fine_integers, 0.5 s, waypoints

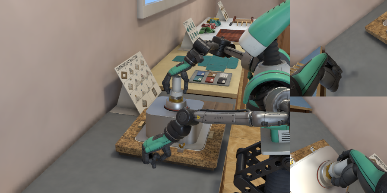R 447 -24 1013, 0 0 -100, 97 26 0, 57, tips 14 10 124, 21 82 125, 3 82 125, -12 77 121, -28 79 109. L 421 415 903, 1 0 -100, -100 -9 -1, 0, tips 22 -44 81, 17 -48 125, 6 -43 75, -10 -40 66, -22 -38 60. Base. Camera 168 1329 1513, 28 -89 -36, -95 -30 0
44677,-2363,101333,-19073,-24929,54,5669,1420,1013,12447,2116,8195,12532,325,8170,12538,-1208,7699,12135,-2762,7863,10941,42099,41514,90304,-23150,21182,-112,0,2152,-4367,8054,1731,-4784,12454,580,-4328,7450,-995,-4049,6626,-2218,-3838,5974,0,0,0

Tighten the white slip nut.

44525,-2631,101421,-4122,-31114,15,6650,1422,532,12446,2115,8670,12531,375,8736,12539,-1208,8741,12135,-2785,8998,10870,42109,41485,90326,-23148,21175,-103,0,2149,-4375,8061,1726,-4803,12460,579,-4328,7442,-1041,-4022,6627,-2271,-3834,6050,-14,-10,-1
